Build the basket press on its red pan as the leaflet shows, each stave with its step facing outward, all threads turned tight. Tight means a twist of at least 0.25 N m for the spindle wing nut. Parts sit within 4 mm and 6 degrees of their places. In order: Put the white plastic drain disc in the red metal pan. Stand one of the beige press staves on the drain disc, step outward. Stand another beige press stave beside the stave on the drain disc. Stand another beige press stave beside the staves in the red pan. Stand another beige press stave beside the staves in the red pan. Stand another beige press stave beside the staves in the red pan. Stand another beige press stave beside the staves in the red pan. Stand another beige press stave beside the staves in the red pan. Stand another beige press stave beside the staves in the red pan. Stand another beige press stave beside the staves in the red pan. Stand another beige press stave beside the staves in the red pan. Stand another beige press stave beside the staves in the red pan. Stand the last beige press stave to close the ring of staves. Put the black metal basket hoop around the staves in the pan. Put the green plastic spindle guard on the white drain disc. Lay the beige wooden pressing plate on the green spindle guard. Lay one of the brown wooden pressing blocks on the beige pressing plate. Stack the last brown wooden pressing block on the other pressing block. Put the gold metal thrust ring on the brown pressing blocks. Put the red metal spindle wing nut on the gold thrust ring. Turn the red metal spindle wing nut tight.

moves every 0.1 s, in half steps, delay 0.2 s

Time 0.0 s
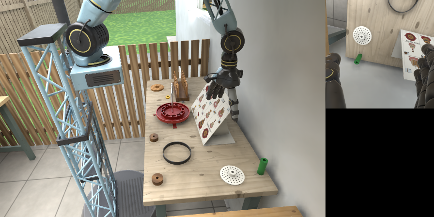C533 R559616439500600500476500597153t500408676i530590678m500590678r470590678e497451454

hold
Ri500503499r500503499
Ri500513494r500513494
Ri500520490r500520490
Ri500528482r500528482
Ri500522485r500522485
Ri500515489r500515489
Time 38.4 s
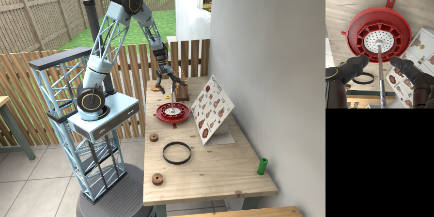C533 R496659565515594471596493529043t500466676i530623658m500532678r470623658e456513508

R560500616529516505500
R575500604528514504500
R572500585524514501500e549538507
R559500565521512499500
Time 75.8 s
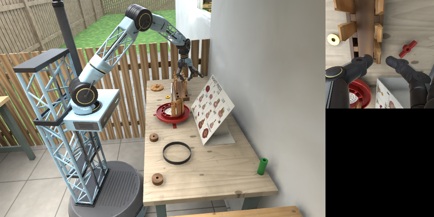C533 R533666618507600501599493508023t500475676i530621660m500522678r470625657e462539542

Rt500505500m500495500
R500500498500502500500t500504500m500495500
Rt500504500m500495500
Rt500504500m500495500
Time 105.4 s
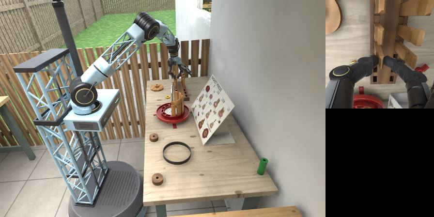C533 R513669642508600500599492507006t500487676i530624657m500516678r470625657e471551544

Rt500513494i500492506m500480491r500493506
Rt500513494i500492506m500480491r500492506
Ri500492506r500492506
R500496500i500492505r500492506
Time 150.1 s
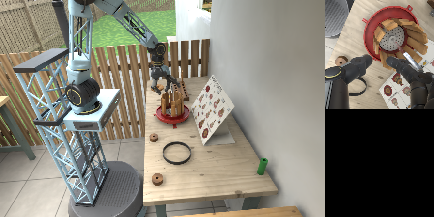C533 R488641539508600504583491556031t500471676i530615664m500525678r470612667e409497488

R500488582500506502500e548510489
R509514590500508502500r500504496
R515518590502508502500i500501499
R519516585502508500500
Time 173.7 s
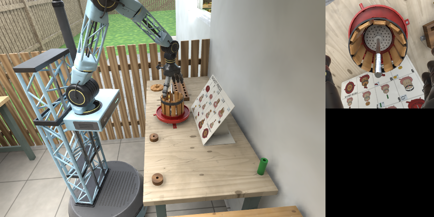C533 R503649548501600501544498590153t500393667i530605669m500606668r470604669e435506490

Rt500507504i500508496m500493505r500508496
Rt500511507i500515491m500488507r500514492
Rt500513508i500517489m500488508r500516490
hold
Ri500506496m500495503r500506495
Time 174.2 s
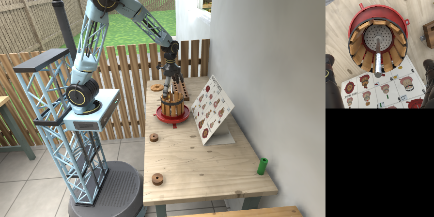C533 R503649548501600501544498590153t500400671i530615664m500598674r470615664e435506490

Ri500502498r500502498
Rt500501501
R500496498t500502500m500498500
R502476496500498498500t500505500m500495500
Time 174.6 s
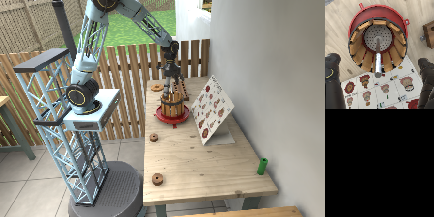C533 R503649548501600501544498590153t500407676i530624657m500591678r470624658e435506490

R508452492498496496500t500509500m500492500
R519430473498492496500t500510500m500490500
R535422451498490494500t500511500m500489500
R552432426498488492500t500509500m500489500
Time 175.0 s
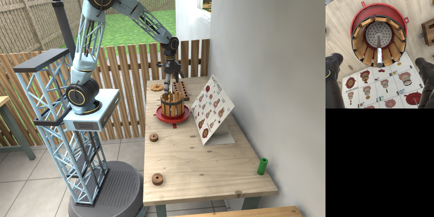C533 R504642547503600501541498591147t500414676i530625657m500584678r470624657e431504489

R561450414496488492500t500507500m500489500
R571468406496488492500t500506500m500489500e499502468
R573482402498488492500t500506500m500489500
R571490398498488490500t500507499m500489500
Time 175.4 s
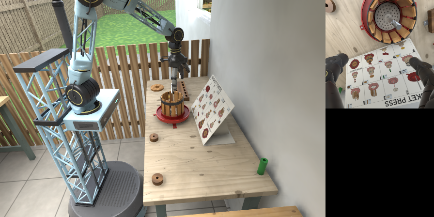C533 R516629531508600499533498594123t500424677i530625657m500570678r470624657e422501486

R571496400498490490500t500507499m500489500
R573498402498490490500t500508499m500489500
R573502400498488490500t500508500m500488500
R571502400498488490500t500509500m500488500
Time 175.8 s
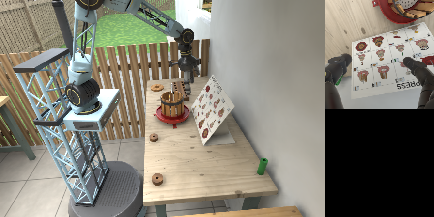C533 R531627509514599499524497597102t500432676i530625657m500557678r470624657e425503477

R571500400498488490500t500509500m500488500
R571502400498488490500t500510500m500495500
R571502400498490488500t500510500m500495500
R571500402498490488500t500509500m500497500
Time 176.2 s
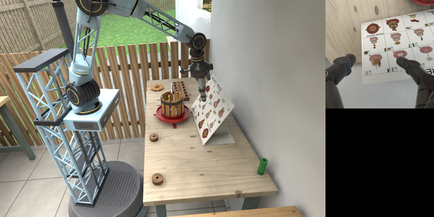C533 R549627485521598500514497599077t500442676i530625657m500543678r470624657e433509465

R571500402500488490500t500509500e530534437
R573502400500488490500t500510500e532540433
R573502398500488488500t500502500i500499501m500495499e532544435
R571502402500488488500t500506499i500496504m500488498r500495504
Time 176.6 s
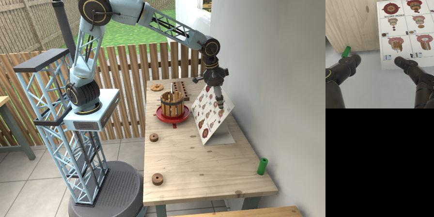C533 R563627466527596502506496600066t500451676i530625657m500540678r470624657e438514456

R571504402500490490500t500502500i500501500m500500499r500501500
R571512400500490490500t500501500i500501499m500502500
R571524404500488488500t500503500m500506501
R567540408502488488500
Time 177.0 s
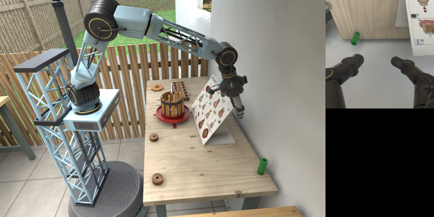C533 R581628442534594505495496600057t500456676i530624657m500536677r470624657e448528438

R563556414502490488500
R554578426500490488500m500501500
R544594441500488490500
R533606457502488490500
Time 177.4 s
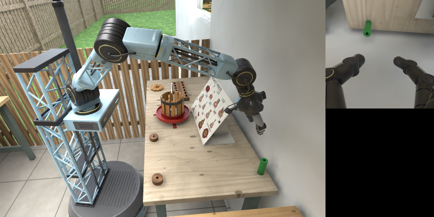C533 R593637425539592509488495599058t500458676i530625657m500539678r470625657e454540428

R523612469502490490500
R512596486502492490500
R504574496502494492500
R500550500500496494500
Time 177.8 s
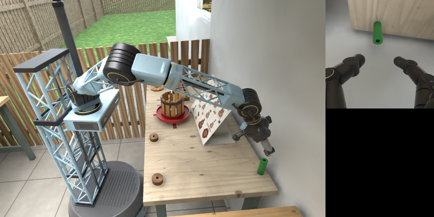C533 R600660416543589514479495598058t500458676i530625657m500539678r470625657e461558417

R500532502500496496500
hold
R498504502
hold
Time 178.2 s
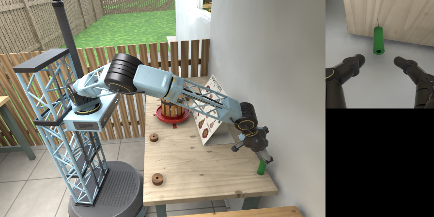C533 R600670415546588516475495597058t500458676i530625657m500539678r470625657e462565412

hold
R508512502t500502500m500498500
R516526504t500505500m500495500
R526544507
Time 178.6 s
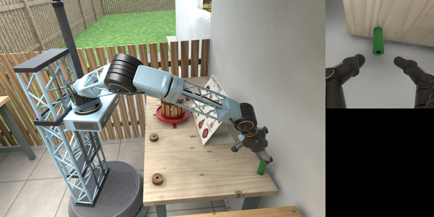C533 R600670415546587516475496597058t500458676i530625657m500539678r470625657e462565412

R530550507t500505500m500495500
R524542507t500505500m500495500
R516528506t500505500m500495500
R506512502t500505500m500495500
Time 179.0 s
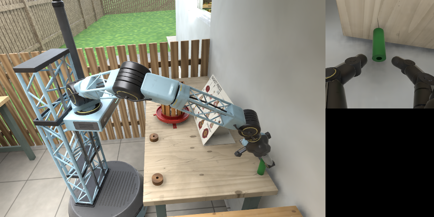C533 R606679417545588516475495597048t500463676i530625657m500534678r470625657e467573413

Rt500505500m500495500
Rt500505500m500495500
R500498500t500505500m500495500
Rt500505500m500495500
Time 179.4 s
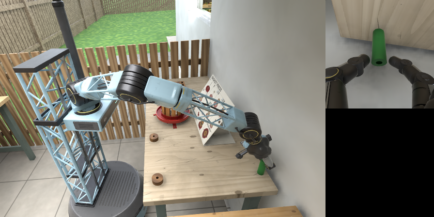C533 R607682417546587516475496597035t500469676i530625657m500527678r470625657e469576414

Rt500505500m500495500
Rt500505500m500495500
Rt500503499i500499501m500495498r500499501
Rt500507497i500495504m500487495r500494505
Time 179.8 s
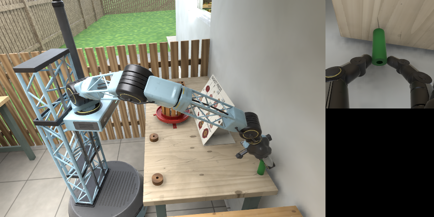C533 R607682417546587516475496597028t500473676i530625657m500524678r470625657e469576414

Rt500512495i500493506m500479491r500493506
Rt500513495i500492506m500479492r500493506
Rt500514495i500492506m500479492r500492506
R500494500t500513496i500492506r500492506
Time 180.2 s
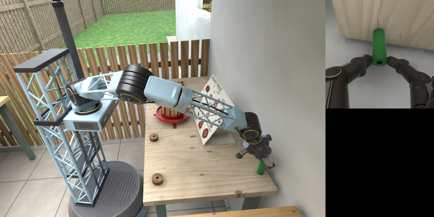C533 R607682417546587516475496597025t500474675i530620661m500522677r470620661e469576414

R500472500i500492505r500492506
R498444502500502500500i500492505r500492505
R496412504500504500500i500492505r500492505
R494386506500506500500i500492504r500493504
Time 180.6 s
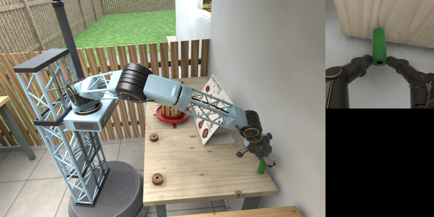C533 R607678417546587516475495597025t500474675i530610667m500522677r470611668e469575414

R488374512500512500500i500493504r500493504
R485372520500516500500i500493504r500494503
R477376533500516502500
R469380541500518502500i500495503r500496502e457408547
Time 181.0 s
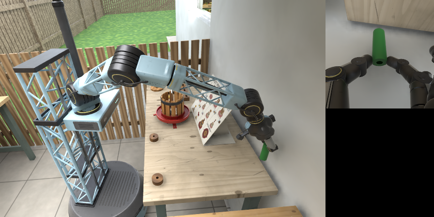C533 R605654419548587512483496598025t500475675i530601672m500522677r470602673e464560419

R460390551500520500500i500496502r500496502
R450402562500518500500
R442420574500518502500e444412560
R435438584500518502500
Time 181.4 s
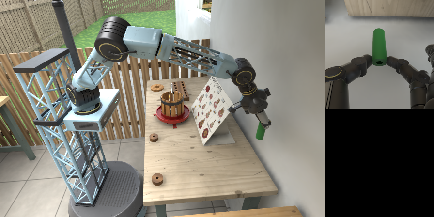C533 R598629429549587505497496600025t500475675i530596676m500522677r470597676e455540429

R429456592500518502500
R423470600500518502500
R421480602500520502500
R419486602500520502500
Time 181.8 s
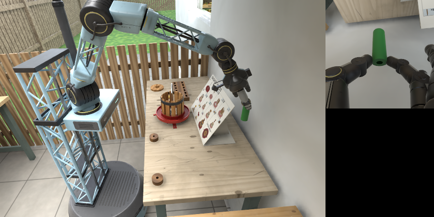C533 R583617447549587498511496599025t500475675i530595676m500522677r470596676e442521444

R419488602500518502500
R419490603500518502500
R419490600500520502500
R419488602500520502500
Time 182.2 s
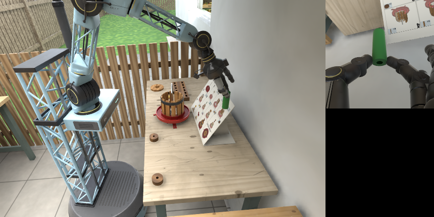C533 R566614469549587491525496597025t500475675i530595676m500522677r470596676e429507465

R419488603500520502500
R419490602500520504500
R419490602500518504500
R419490603500518502500
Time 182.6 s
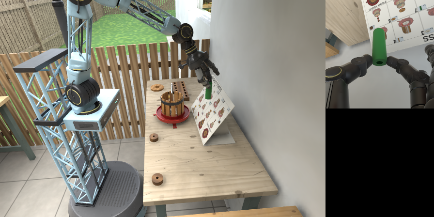C533 R548612491547587484539495592025t500475675i530595676m500522677r470596676e416499482

R419490603502520502500
R421490604500520502500
R421492604500520502500
R421494604500520502500
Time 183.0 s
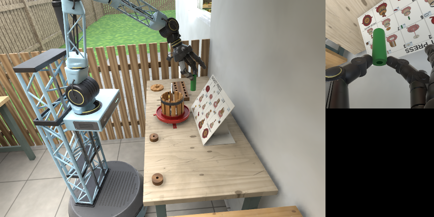C533 R530610513544587478552495585025t500475675i530595676m500522677r470596676e405496491

R421498602500520502500
R421502602500518504500
R433510588500516504500
R446518572500514502500
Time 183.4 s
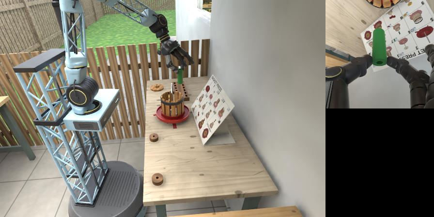C533 R513609535541587471565495576025t500475675i530595676m500522677r470596676e400496496

R467524545500510502500
R483522523500506502500e528506501
R494514508
R498506502502500502500
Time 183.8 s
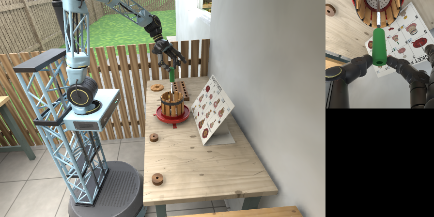C533 R503613548537587468571496570025t500475675i530595676m500522677r470596676e404496499

hold
hold
R500510498500500500500
R500520498
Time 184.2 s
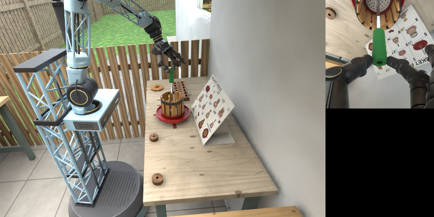C533 R502614548537587468572496570025t500475675i530595676m500522677r470596676e406497499

R500524498500500498500
R500526500
R498536500
R498554500
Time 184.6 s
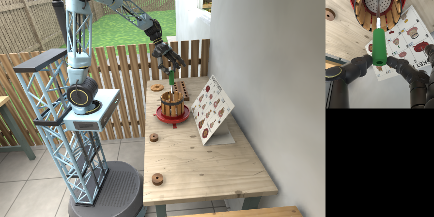C533 R502618548537587468572495570025t500475675i530595676m500522677r470596676e408497499

R500574500
R500588500
R500598500
R498600500
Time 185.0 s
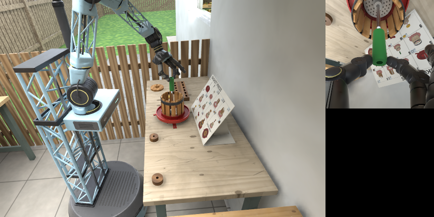C533 R502631548537587468572495569025t500475675i530595676m500522677r470596676e416499501

R498600500e579536522
R498596500e579538522
R498584500e565536524
R498568500e551532522
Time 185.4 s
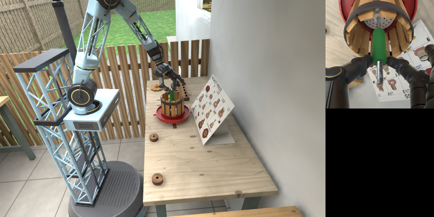C533 R502653548537587467572495569025t500475675i530595676m500522677r470596676e432506505

R498548500
R498530498
R498514498
hold
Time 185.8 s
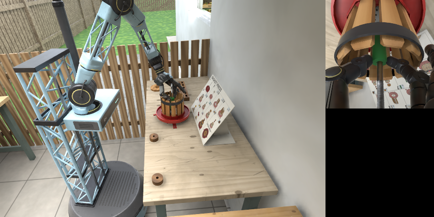C533 R502667548537587468572495569025t500475675i530595676m500522677r470596676e444513510

hold
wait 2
R500498500t500510497m500484494r500499500
R500496500t500503499m500494498
Rt500499500m500501500r500501500
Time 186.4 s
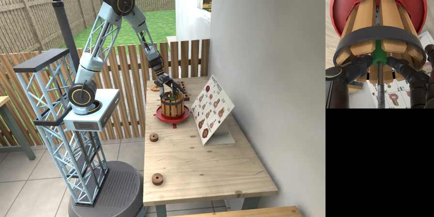C533 R502668548538587468572495570025t500475675i530595676m500522677r470596676e445514510

Rr500501500
R500498500t500499500
R500494500t500499500m500501500
R500474500t500497500m500502500
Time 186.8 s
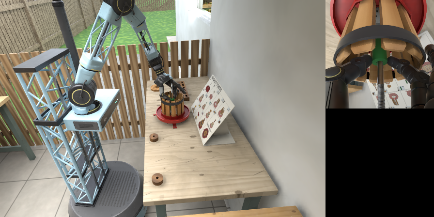C533 R502667548538587468572495570028t500473675i530595676m500525678r470596676e445514510

R498450502t500492500i500510495m500508500r500509495
R494424514t500489500i500519489m500511500r500516491
R491414532500500502500t500488500i500520488m500512500r500521487
R482440569504498506500t500488500i500518488m500512500r500519487
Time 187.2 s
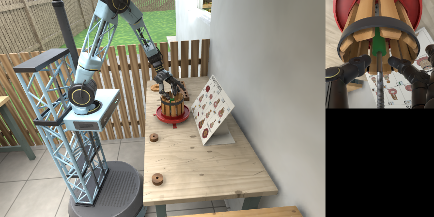C533 R502657549538587468571495570041t500467675i530603672m500531678r470603673e437509508

R473478601506496508500t500490500i500512492m500510500
R468510617508496510500i500508493r500508493e539526533
R466524619510494512500i500504496e551534536
R467532613512494512500i500503497r500503497e553538540
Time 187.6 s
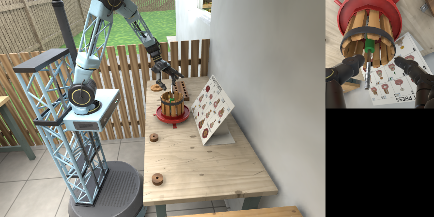C533 R497650565535589472570495571063t500456675i530622660m500542678r470621660e434507509

R467536613512494512500r500504496
R467540613512494514500i500505496
R467540613512494514500i500505496
R467540611512494512500r500505496
